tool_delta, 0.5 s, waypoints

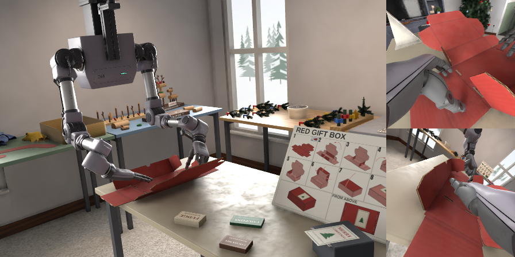R -324 605 1481, 13 98 13, 80 -18 58, 24, tips 56 104 74, 30 143 98, 5 142 113, -20 145 97, -44 123 85. L -57 587 1648, -41 88 -24, -39 7 92, 83, tips 18 3 124, 25 -94 125, 5 -94 125, -11 -41 66, -27 -38 60. Base. Camera 1366, -2 23 97, 100 9 0

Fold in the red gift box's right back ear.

R496418451502508529506t500500500i500500499m500511489r500500500l500500500 L498504509500500500485t495494501i500501500m500501501r500500500l500500500 B500500500
